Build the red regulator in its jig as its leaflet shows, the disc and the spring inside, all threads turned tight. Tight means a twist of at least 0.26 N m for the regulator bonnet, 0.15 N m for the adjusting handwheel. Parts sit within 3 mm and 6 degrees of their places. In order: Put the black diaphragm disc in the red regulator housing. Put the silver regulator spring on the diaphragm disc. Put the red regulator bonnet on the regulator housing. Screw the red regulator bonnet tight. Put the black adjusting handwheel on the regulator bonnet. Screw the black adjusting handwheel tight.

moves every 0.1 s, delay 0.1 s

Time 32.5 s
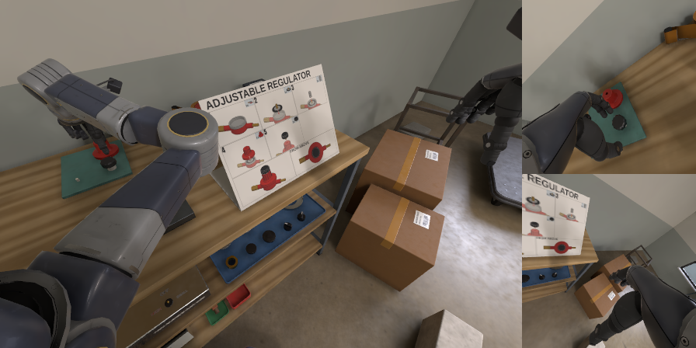C545 R586549325500600500521500598096t515488623i521606624m504606625r487607622l472604602e620556266 L383591380500600499564499423053t515488624i524419625m507419625r490460566l479461559e462553326 E512544

L464505539501503500500e442502503
L467506535502503500500
L473508530502503500500
L480511522501503500500
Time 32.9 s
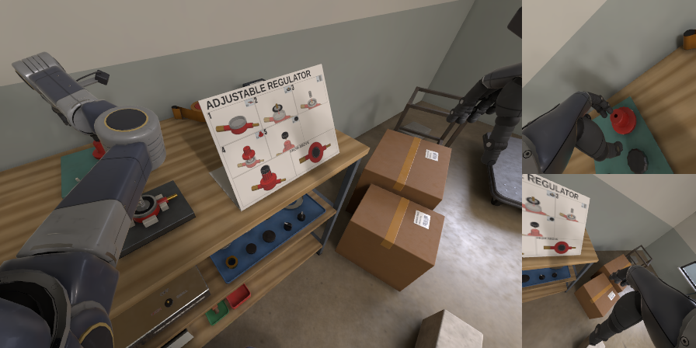C545 R586549325500600500521500598096t515488623i521606624m504606625r487607622l472604602e620556266 L367593397500600499560499420053t515488624i524419625m507419625r490460566l479461559e436554325 E512544

L489513512
L497512505502501500500
L501506502
hold
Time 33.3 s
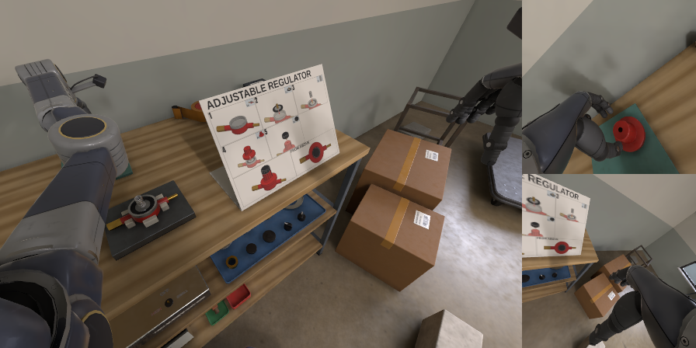C545 R586549325500600500521500598096t515488623i521606624m504606625r487607622l472604602e620556266 L363599402500600500558500419053t515488624i524419625m507419625r490460566l479461559e429556323 E512544

L501500499
hold
L501502498
L502509498
